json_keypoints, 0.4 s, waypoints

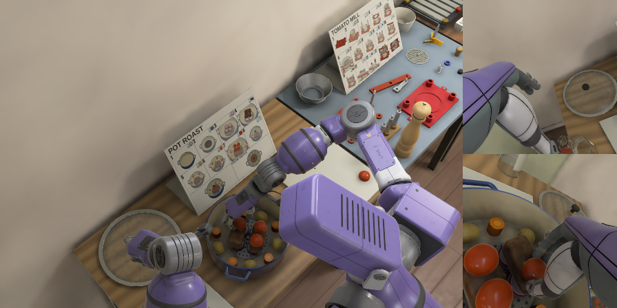R 507 -65 814, 0 0 -100, 53 85 0, 32, tips 15 22 125, 24 69 125, 6 69 125, -10 42 57. L 499 274 1168, 0 0 -100, -100 0 0, 96, tips 15 12 123, 23 -106 124, 6 -106 125, -10 -40 67. Base. Camera 86 533 2196, 35 -47 -81, -81 -59 -1
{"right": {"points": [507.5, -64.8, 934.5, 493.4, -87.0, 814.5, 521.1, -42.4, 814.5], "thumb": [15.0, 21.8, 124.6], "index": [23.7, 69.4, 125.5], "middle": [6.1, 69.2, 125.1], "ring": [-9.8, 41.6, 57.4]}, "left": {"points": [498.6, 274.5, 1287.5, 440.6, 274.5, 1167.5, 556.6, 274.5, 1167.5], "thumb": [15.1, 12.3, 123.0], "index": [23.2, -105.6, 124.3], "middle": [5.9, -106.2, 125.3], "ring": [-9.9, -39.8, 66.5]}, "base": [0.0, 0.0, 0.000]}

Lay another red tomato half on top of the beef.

{"right": {"points": [505.4, -68.6, 944.5, 490.1, -92.9, 824.5, 520.2, -44.5, 824.4], "thumb": [14.9, 18.9, 124.8], "index": [23.8, 72.2, 125.6], "middle": [6.2, 71.8, 125.3], "ring": [-9.8, 40.6, 57.4]}, "left": {"points": [498.6, 274.4, 1287.0, 440.6, 274.4, 1167.0, 556.6, 274.5, 1167.0], "thumb": [15.1, 12.0, 123.1], "index": [22.6, -105.7, 124.2], "middle": [5.5, -106.2, 125.3], "ring": [-9.9, -39.8, 66.4]}, "base": [0.0, -0.3, 0.000]}
